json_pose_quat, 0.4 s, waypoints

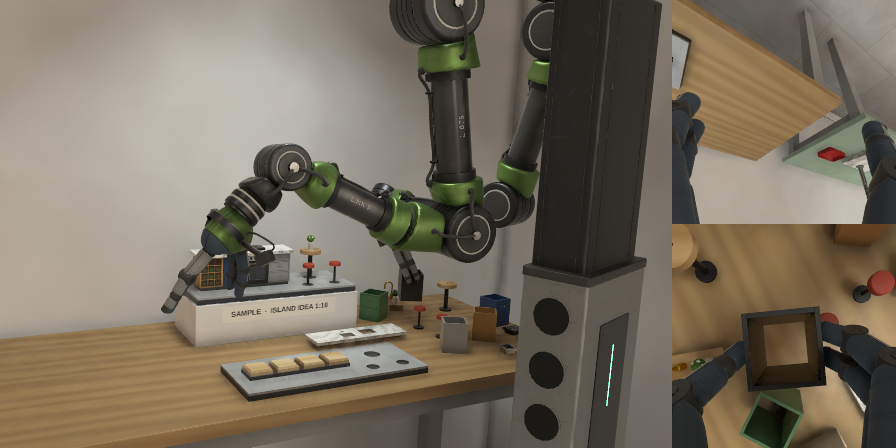R 495 -320 134, -30 -31 -90, -71 70 0, 52, tips 0 -35 145, 12 34 146, -12 34 146. L 262 540 273, 40 7 -91, -17 98 0, 126, tips 0 75 145, 12 -74 147, -12 -74 147. Base. Camera -629 1223 580, 66 -73 -17, -73 -68 4
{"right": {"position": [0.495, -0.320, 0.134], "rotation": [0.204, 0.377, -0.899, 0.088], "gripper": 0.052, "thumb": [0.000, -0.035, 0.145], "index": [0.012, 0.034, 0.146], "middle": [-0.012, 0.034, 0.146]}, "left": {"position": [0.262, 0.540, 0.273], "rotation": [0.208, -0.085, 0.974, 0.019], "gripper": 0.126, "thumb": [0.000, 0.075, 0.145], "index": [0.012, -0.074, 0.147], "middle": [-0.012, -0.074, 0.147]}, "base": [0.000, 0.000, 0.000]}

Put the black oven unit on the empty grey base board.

{"right": {"position": [0.475, -0.217, 0.157], "rotation": [0.199, 0.112, -0.973, 0.021], "gripper": 0.038, "thumb": [0.000, -0.013, 0.139], "index": [0.012, 0.016, 0.142], "middle": [-0.012, 0.016, 0.142]}, "base": [0.000, 0.000, 0.001]}
